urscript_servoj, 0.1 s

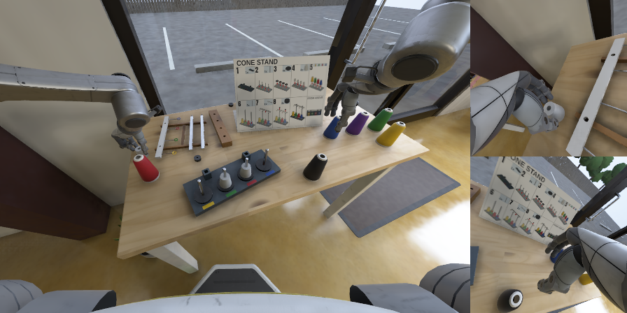R joints 107 92 -89 122 -100 72 -114, 523 -302 203, 0 -1 -100, 98 -17 0, 60, tips 12 12 134, 26 89 136, 7 89 135, -11 43 71. L joints 95 73 -102 108 -112 87 -57, 573 367 38, 1 1 -100, -40 -91 -2, 42, tips 14 -21 134, 26 -80 135, 7 -80 135, -11 -43 71. Torso joints 579. Base. Camera 134 -1 476, 67 -1 -74, -2 -100 0
servoj([1.8679, 1.6088, -1.5590, 2.1330, -1.7369, 1.2499, -1.9971]) # right
rq_move(106) # right
set_thumb([0.012, 0.012, 0.134]) # right
set_index([0.026, 0.089, 0.136]) # right
set_middle([0.007, 0.089, 0.135]) # right
set_ring([-0.011, 0.043, 0.071]) # right
servoj([1.6653, 1.2664, -1.7863, 1.8873, -1.9587, 1.5194, -0.9891]) # left
rq_move(152) # left
set_thumb([0.014, -0.021, 0.134]) # left
set_index([0.026, -0.080, 0.135]) # left
set_middle([0.007, -0.080, 0.135]) # left
set_ring([-0.011, -0.043, 0.071]) # left
set_torso([0.579])
set_base([0.000, 0.000, 0.0000])

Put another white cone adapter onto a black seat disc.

set_thumb([0.012, 0.013, 0.134]) # right
servoj([1.6531, 1.2601, -1.7885, 1.8863, -1.9692, 1.5119, -0.9787]) # left
set_thumb([0.014, -0.022, 0.134]) # left
